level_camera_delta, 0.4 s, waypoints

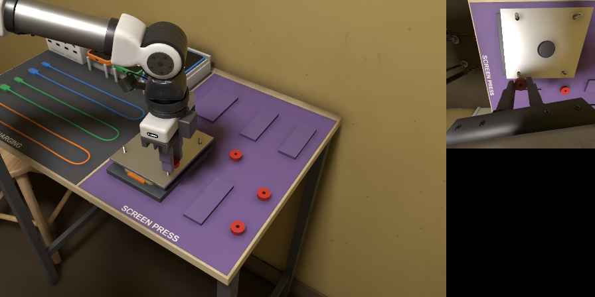R -78 543 537, 0 100 1, 35 0 94, 24. Base. Camera 1471, 2 69 72, 100 -3 0

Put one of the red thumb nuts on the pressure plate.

R491505500500500500490 B499500500
